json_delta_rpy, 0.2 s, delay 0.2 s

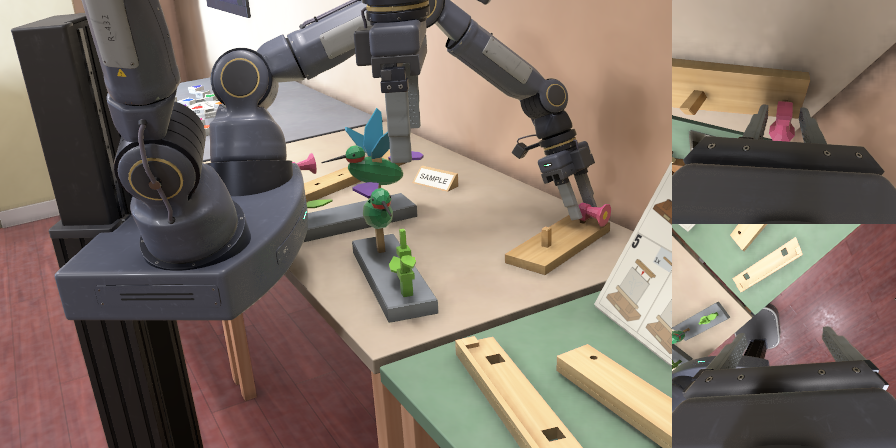R 406 -331 400, 0 0 -100, 0 -100 0, 110. L 668 286 47, 31 -25 -92, 60 80 -2, 44. Base. Camera 490 -1111 633, -20 90 -39, 98 17 -10

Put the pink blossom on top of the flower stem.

{"left": {"position": {"x": 0.0, "y": -0.4, "z": 0.0}, "rotation": {"roll": 0.2, "pitch": -0.4, "yaw": 0.0}, "grip": 0.04}}
